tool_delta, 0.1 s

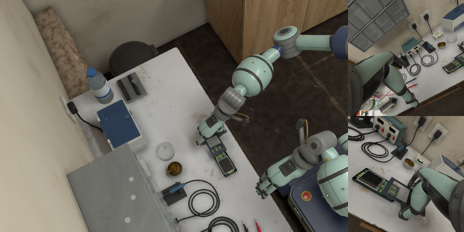R -47 1482 597, 2 100 -3, -89 0 -46, 31, tips 15 15 110, 16 78 110, 6 45 63, -10 43 56. L 145 1253 370, 0 100 0, 89 0 45, 96, tips 15 12 123, 21 -106 124, 4 -106 125, -13 -107 122. Camera 1516, -11 90 43, 99 13 0

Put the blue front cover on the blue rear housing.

R554500505500502500485t500505499i501495499m500500500r500500501 L500500500
